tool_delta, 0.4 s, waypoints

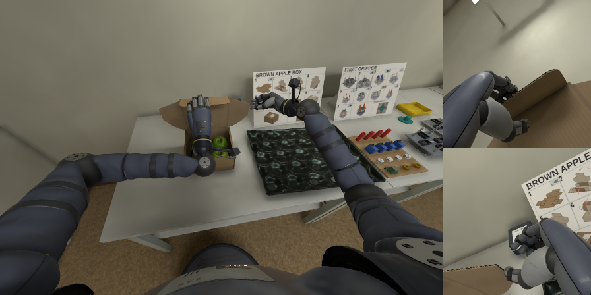R 146 381 571, -86 45 24, 27 0 96, 31, tips 15 24 125, 21 70 126, 4 70 125, -12 71 122, -28 73 109. L -63 329 464, -11 26 96, 3 96 -26, 36, tips 15 -24 124, 21 -75 124, 4 -76 124, -12 -75 120, -28 -73 109. Camera 608, 0 77 64, 100 0 0

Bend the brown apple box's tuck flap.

R500500500500500500501t500500500i500500500m501500500r500500500l500500500 L477495453493505492495t500500500i500506501m500505501r499504501l500499500
